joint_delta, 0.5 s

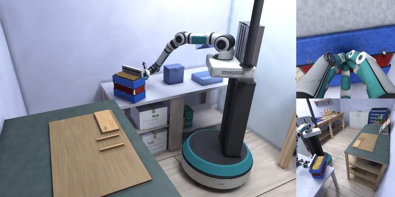R joints 33 85 59 88 80 7, 736 -143 805, 60 78 -17, 31 -42 -86, 3, tips 0 -9 148, 11 -3 148, 7 8 148, -5 7 149, -8 -3 148. Torso joints 693. Base. Camera 403 1652 1510, 11 -89 -44, -99 -12 -1

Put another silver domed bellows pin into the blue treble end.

R496507487502498506497t501508496i492503495m493492495r508489492l509502495 B500500500
